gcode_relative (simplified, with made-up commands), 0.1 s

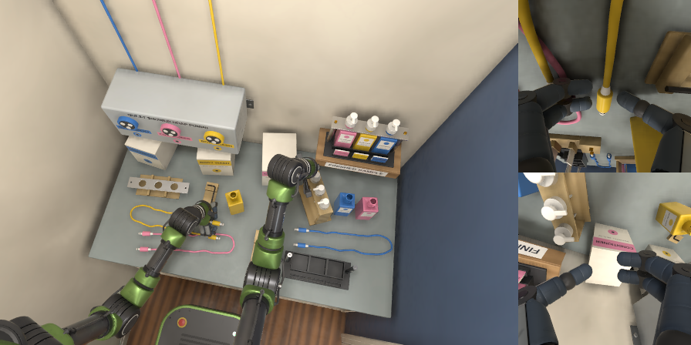R 702 -279 1081, 21 11 -97, -48 88 0, 28, tips 0 -23 129, 12 22 131, -12 22 131. L 554 -3 803, -4 -28 -96, 100 -3 -3, 27, tips 0 23 129, 12 -22 130, -12 -22 131. Base. Camera 251 -248 2173, 37 8 -93, 19 -98 -1

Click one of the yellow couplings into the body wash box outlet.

T1 G91 G1 X0.0 Y0.0 Z0.0 A0.0 B0.0 C0.0 S28.0
T2 G91 G1 X0.1 Y0.3 Z-1.3 A0.0 B0.0 C0.0 S21.7
T2 M100 (thumb) 0.0 -5.3 -0.3
T2 M100 (index) 0.0 4.4 -0.2
T2 M100 (middle) 0.0 5.4 -0.4
